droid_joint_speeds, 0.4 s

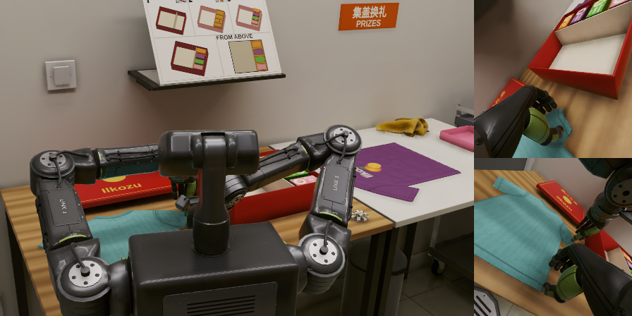R joints 121 31 -92 141 81 -82 98, 314 -42 44, 0 0 -100, 97 26 0, 34, tips 15 22 124, 21 72 125, 4 71 125, -12 72 121, -28 74 109. L joints 110 15 -96 94 75 -70 65, 512 -53 45, 2 0 -100, -94 34 -2, 38, tips 15 -20 124, 21 -73 125, 4 -73 125, -13 -74 122, -28 -75 110. Torso joints 242. Base. Camera -805 195 731, 89 -26 -37, -26 -96 4

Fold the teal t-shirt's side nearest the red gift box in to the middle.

[-0.13, 0.22, 0.08, 0.01, -0.01, 0.31, -0.72, 0.66, 0.000, 0.004, 0.000, 0.000, -0.003, 0.000, 0.000, 0.000, 0.000, 0.000, -0.003, 0.000, 0.000, 0.000, 0.000, -0.11, 0.14, 0.12, -0.06, 0.22, 0.23, -0.77, 0.62, 0.000, -0.004, 0.000, 0.001, 0.003, -0.001, 0.000, 0.000, 0.000, 0.000, 0.000, 0.000, 0.000, 0.000, 0.000, 0.000, -0.001, -0.001, 0.001]
